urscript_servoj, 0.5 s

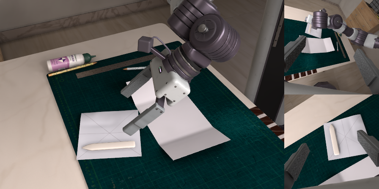R joints 43 24 -38 77 -23 -101 -72, 643 -349 118, 29 -65 -70, -91 -41 0, 104. L joints 62 41 -39 116 -62 11 -83, 492 11 388, 12 -91 -40, -92 -25 30, 104. Torso joints 743. Camera 1102 -154 583, -71 -26 -65, -33 94 -1
servoj([0.7430, 0.4272, -0.6583, 1.3454, -0.4054, -1.7576, -1.2585]) # right
rq_move(0) # right
servoj([1.0772, 0.7212, -0.6787, 2.0326, -1.0826, 0.1949, -1.4420]) # left
rq_move(0) # left
set_torso([0.743])

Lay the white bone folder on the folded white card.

halt
